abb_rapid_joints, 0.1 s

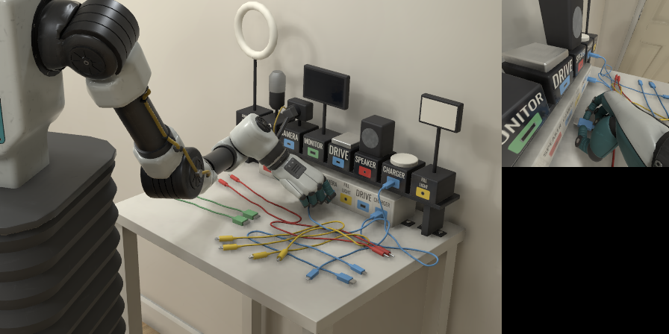R joints 24 8 57 -40 -78 134, 515 -448 16, 44 -25 -86, -50 -87 0, 5, tips 20 32 108, 19 58 109, 6 45 63, -10 44 56, -22 42 51. Torso joints 422. Base. Camera -1067 -713 809, 88 24 -41, 26 -96 1
MoveAbsJ [24.5,8.4,57.0,-39.5,-77.9,134.4], vmax, fine, tool0;
g_MoveTo 4.6;
Set_thumb [19.6,31.8,107.5];
Set_index [19.4,57.7,109.4];
Set_middle [6.4,45.2,62.5];
Set_ring [-10.0,43.5,55.6];
Set_little [-21.9,41.8,50.7];
Set_torso [422.0];
Set_base [0.0,0.0,0.0];

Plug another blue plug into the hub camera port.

MoveAbsJ [27.6,8.2,51.4,-41.2,-78.4,134.8], vmax, fine, tool0;
g_MoveTo 0.0;
Set_thumb [20.4,44.8,100.5];
Set_index [21.1,42.9,100.3];
Set_middle [6.4,45.3,62.6];
Set_ring [-10.1,43.6,55.4];
Set_little [-22.2,41.8,51.2];
Set_base [0.0,-0.1,0.0];
